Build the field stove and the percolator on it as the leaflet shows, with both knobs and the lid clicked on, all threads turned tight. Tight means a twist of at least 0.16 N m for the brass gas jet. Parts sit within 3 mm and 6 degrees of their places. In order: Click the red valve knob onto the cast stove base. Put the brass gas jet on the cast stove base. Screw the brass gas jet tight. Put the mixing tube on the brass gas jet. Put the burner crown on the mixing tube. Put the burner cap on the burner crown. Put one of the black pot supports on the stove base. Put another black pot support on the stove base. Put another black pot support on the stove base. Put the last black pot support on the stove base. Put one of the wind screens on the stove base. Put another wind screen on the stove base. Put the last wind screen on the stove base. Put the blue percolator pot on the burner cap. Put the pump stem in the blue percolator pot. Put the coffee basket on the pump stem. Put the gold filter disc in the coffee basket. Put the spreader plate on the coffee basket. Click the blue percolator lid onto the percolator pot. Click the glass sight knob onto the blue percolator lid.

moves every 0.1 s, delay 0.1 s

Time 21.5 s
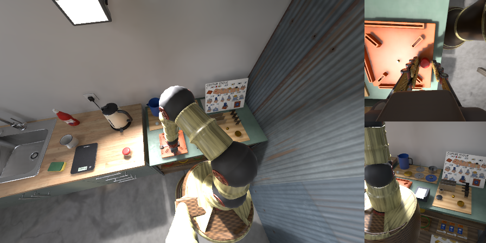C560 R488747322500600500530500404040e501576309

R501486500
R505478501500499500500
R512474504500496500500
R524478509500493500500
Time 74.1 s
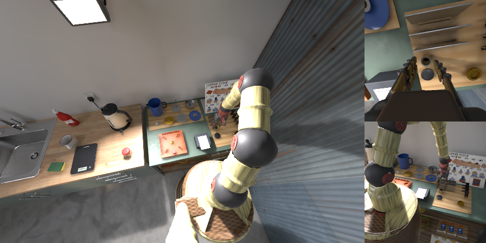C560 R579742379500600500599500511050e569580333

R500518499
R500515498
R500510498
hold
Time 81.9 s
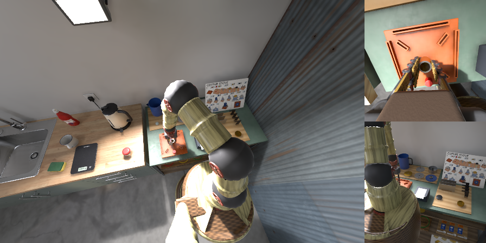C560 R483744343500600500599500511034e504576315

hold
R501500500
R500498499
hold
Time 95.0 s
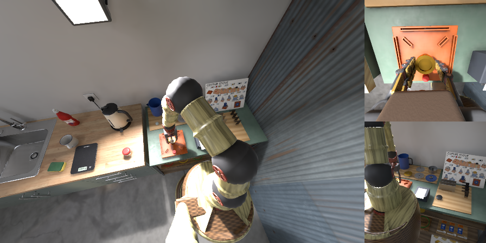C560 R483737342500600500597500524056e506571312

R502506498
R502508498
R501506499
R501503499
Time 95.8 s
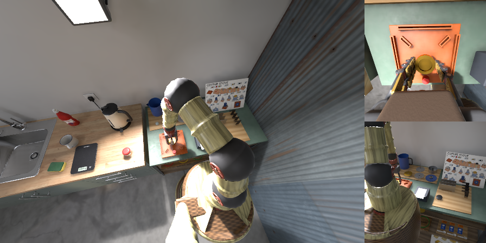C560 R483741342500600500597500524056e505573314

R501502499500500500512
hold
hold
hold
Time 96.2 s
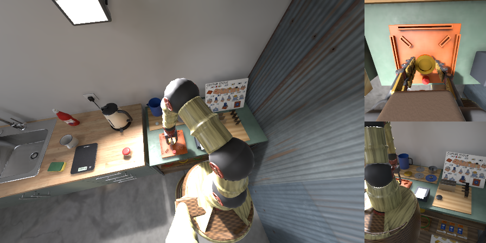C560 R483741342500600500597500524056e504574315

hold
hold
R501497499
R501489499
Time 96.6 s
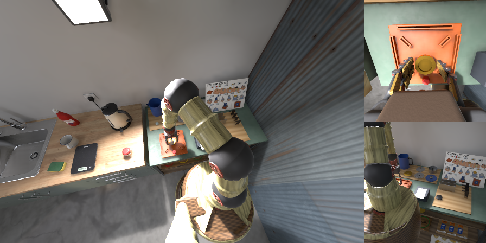C560 R483742342501600500597500524068e505574314

R503482499
R509478500500499501500
R517480502500497500503
R530484506500496500500
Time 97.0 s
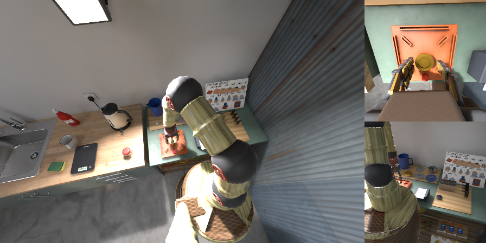C560 R485736342500600500597500525068e508569312

R542491508500494500500
R550495509500493500500
R553497509500493499500
R554498508500493499500
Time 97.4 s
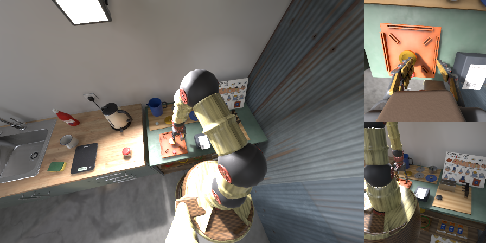C560 R500732346499600500594501533071e519565314

R554498508500493499500
R554497508501493499500
R554497509501492499500
R554498509500492499500
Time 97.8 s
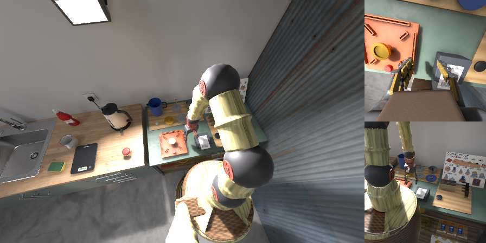C560 R523731350499600500590501543071e533563317

R554499509500493499500
R554498509500493499500
R554498509500493498500
R554498509501492498500
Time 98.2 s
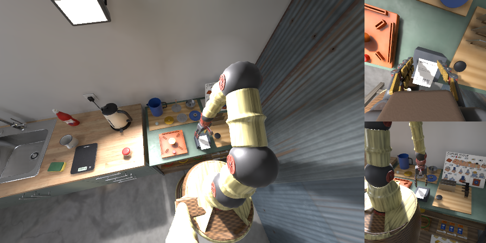C560 R545731354498600500585502553071e548563320

R553499508501492499500
R552502508500493499500
R550506508500494498500
R542512507500494498500
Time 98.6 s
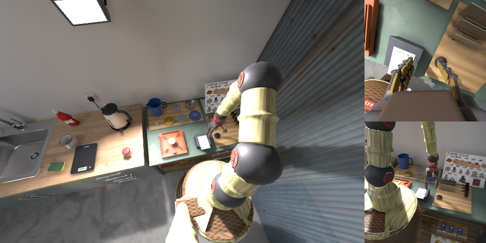C560 R567731359499600500578501562071e562565321

R532517506500495499500
R521524503
R512528501501499499500
R504526499
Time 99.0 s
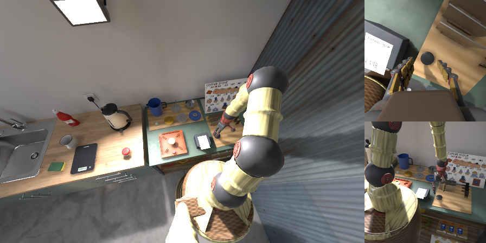C560 R581739362499600499574501567071e571572326

R500519499
R499510498
R499502498500500499500
hold
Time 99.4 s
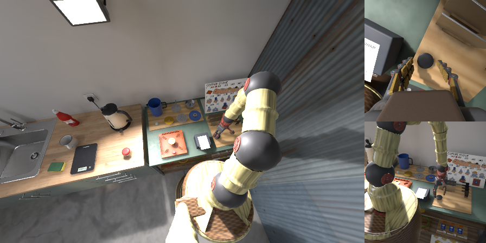C560 R582748361499600500573500568071e573580330

R499498499
R500500499
R500506500
R501512499
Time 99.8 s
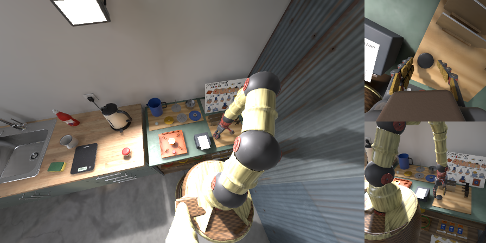C560 R582748362500600500573500568071e573581331

R501513499
R500510500
R499505499
hold
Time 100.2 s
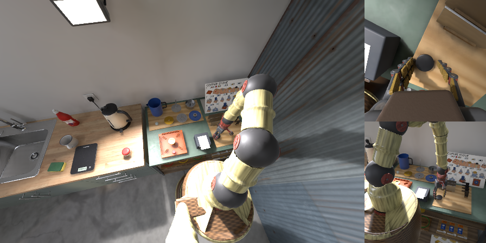C560 R583753361500600499573500568071e574585333

hold
R500499498500500500460
R500499499500500500460
R499499499501500500460
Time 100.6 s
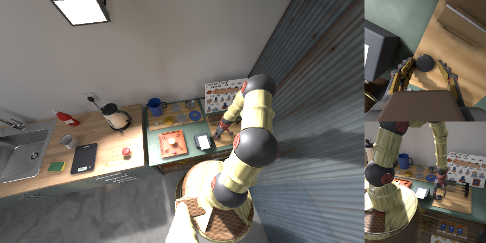C560 R583754361500600500573500568071e574585333

hold
R499498499500500500460
R500498499500500500460
R500498499500500500490
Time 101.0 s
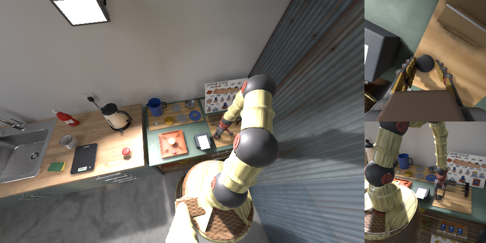C560 R583754361500600500574500568055e574585333

R500498499500500500490
R499498499500499500490
R499498499
hold
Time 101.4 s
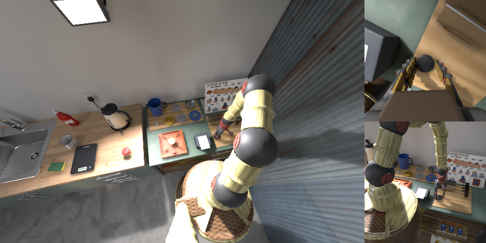C560 R583754361500600500573500568054e574585333

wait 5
R498498499
hold
hold
hold
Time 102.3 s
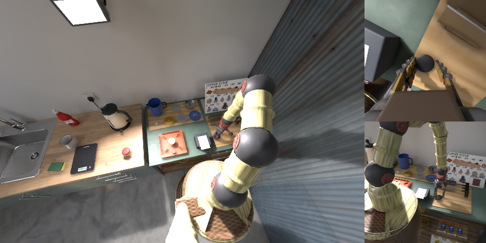C560 R582754361500600500573500568054e574585333

R499488499
R499477499
R498467499
R493462497
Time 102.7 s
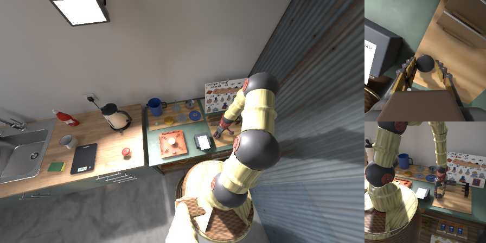C560 R582748361500600500573500568054e573581330

R481463496500498500500
R468470494500497500500
R456479492499496500500
R448485490499495500500
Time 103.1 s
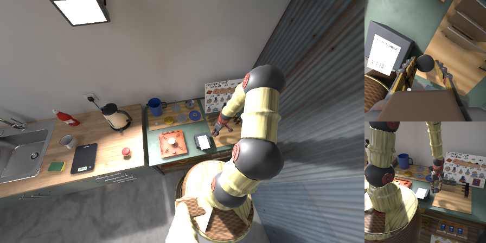C560 R572734360500600501571499570054e566569324

R445491489500494501500
R444495489500494501500
R444497488499494501500
R444497489500494501500
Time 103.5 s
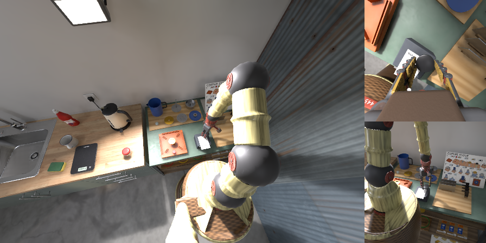C560 R547731355502600500564499577054e547564320

R444497489500494502500
R444497489500494502500
R444497489500494502500
R445497489500494501500
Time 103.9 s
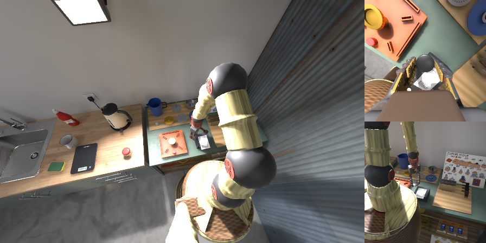C560 R526731351501600500558499582054e536563317

R445497489499495501500
R445497489499495502500
R445497489500494502500
R447497490500494502500
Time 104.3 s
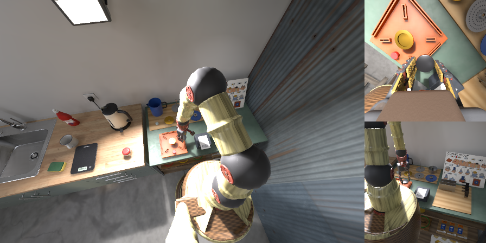C560 R503730346501600500551499586054e521563313

R453498491500495501500
R463501492499496501500
R478506495
R491510498
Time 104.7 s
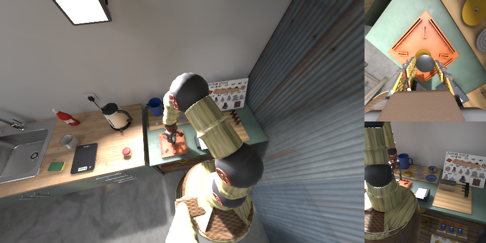C560 R485730343501600500544499590054e510565309

R498507499500499501500
hold
hold
hold
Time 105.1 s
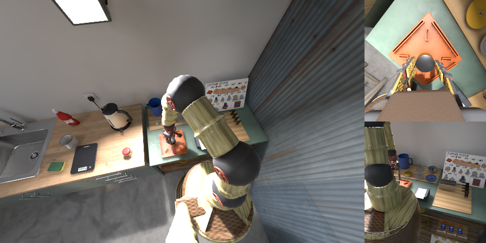C560 R483733342500600500544500590054e507568310

hold
hold
R502499500
hold
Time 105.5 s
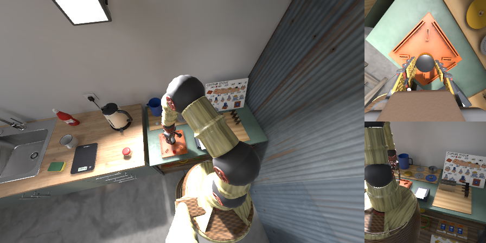C560 R483733342501600500544500590054e507568310

hold
R502498499
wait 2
R502501499
R503505499
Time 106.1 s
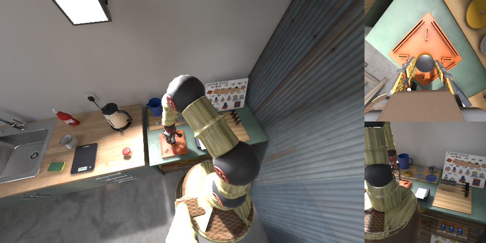C560 R483733342500600500544500590054e508568311

R503507499
R502505499
R501501499
hold
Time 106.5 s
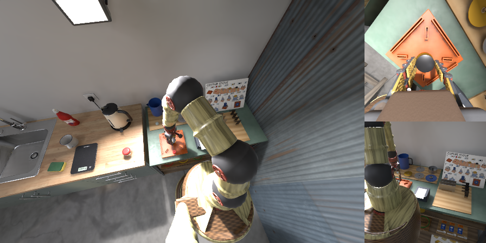C560 R484736342501600500544500590054e507570312

R501501499
hold
hold
hold
R501501500
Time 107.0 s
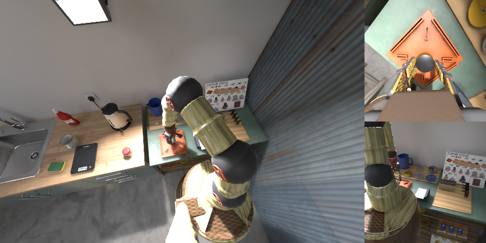C560 R484736343501600500544500590054e506570312

R500501500
R500501499
R500501498
hold
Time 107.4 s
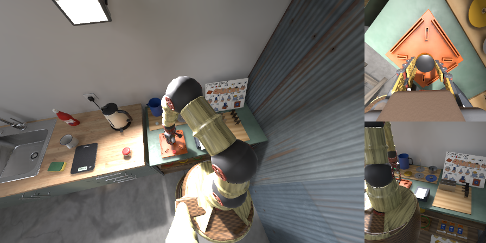C560 R483737343501600500544500590054e506570313

R502498498
hold
R503498498
hold
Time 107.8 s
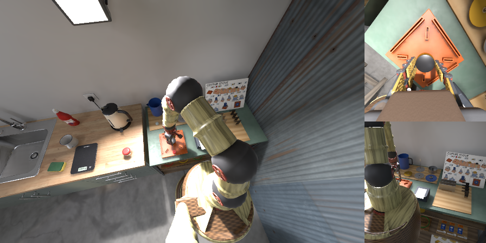C560 R484737342500600500544500590054e507570312

R502498500
R501498501
hold
R500498500
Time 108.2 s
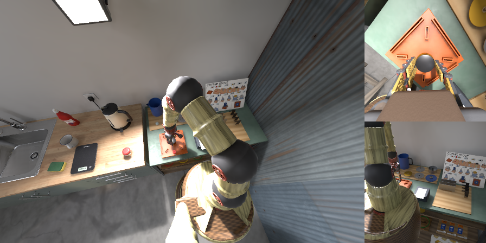C560 R484737342500600500544500590054e507570312

hold
hold
hold
R501499498
R501501499500500501512
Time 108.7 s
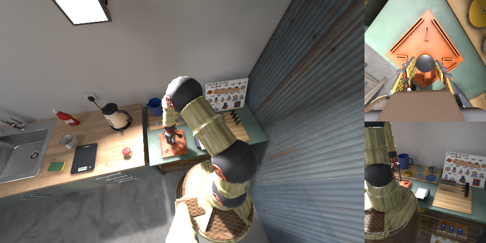C560 R484737343501600500544500590054e507570312

R501502499
hold
hold
hold
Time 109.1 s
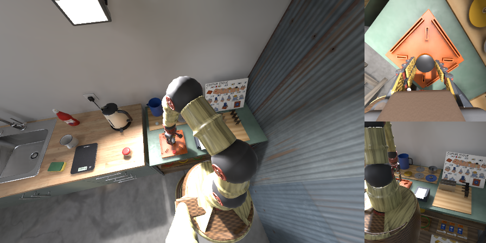C560 R483737343500600500544500590059e506571313

hold
R502496498
R503488498
R504480500
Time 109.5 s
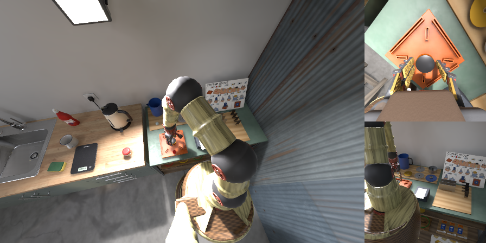C560 R484737342500600500544500590066e507571313

R510474503500499500500
R519472505500498500460
R533477510500496500460
R545484513500495499460
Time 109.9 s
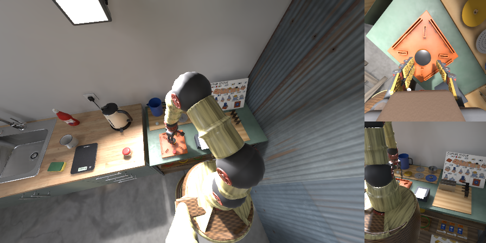C560 R488728344499600500542500591066e513563309

R551492516500494499500
R553498516500494499500
R553501516500494499460
R554502516501493499464
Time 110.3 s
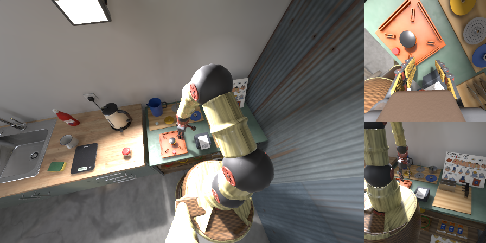C560 R507724351499600500534501594056e525560312

R554502515501493499500
R554502515500493499500
R554503516500493498500
R554503516501494498500
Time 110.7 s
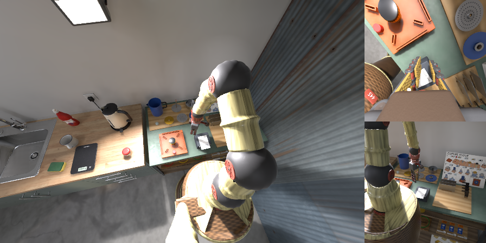C560 R529725358499600500524501597021e539561317

R554503515501494499500
R554502516500493499500
R555502516500493499500
R554503516501493499500
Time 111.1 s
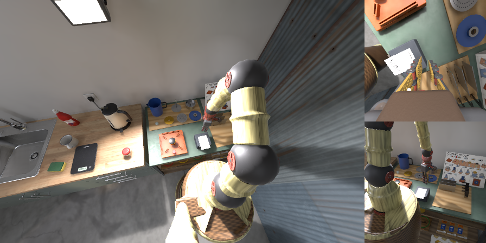C560 R551727365499600500515501599020e552563321

R554503516501494499500
R553502516500493498500
R553502516500493498500
R553503516501493499500
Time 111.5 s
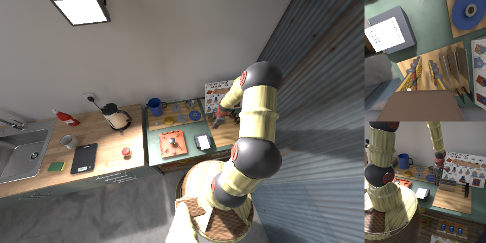C560 R574728373499600500504501600020e565567324

R553503516501494499500
R553502515500494499500
R552502516500493499500
R552502516500493499500
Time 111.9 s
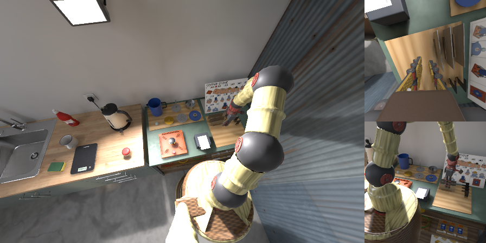C560 R596730380499600500495500600020e577573327

R551502516501493498500
R550502515501494498500
R547502514500494499500
R543501513500494499500
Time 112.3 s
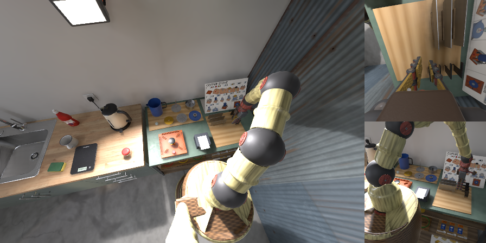C560 R618731387499600500485500599020e589580329

R532501510501496499500
R521500505501497499500
R510498502
hold
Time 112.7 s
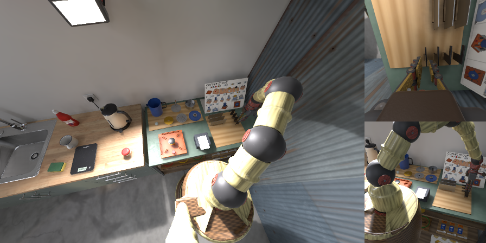C560 R633732392499600500478500597020e596587331

hold
hold
R499499499
hold
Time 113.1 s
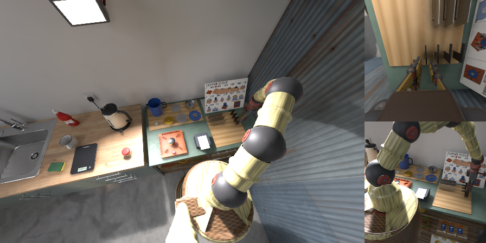C560 R634732393500600500477500597020e597586331

R498499499
hold
R498498498
hold
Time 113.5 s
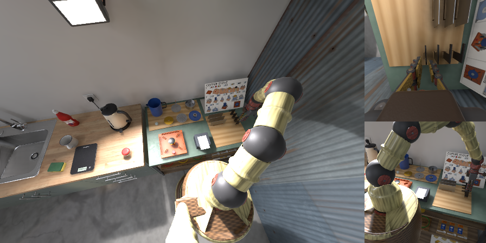C560 R633732393500600500478500597020e596587331

hold
R499498499
R499503499
R498512500
R498521500
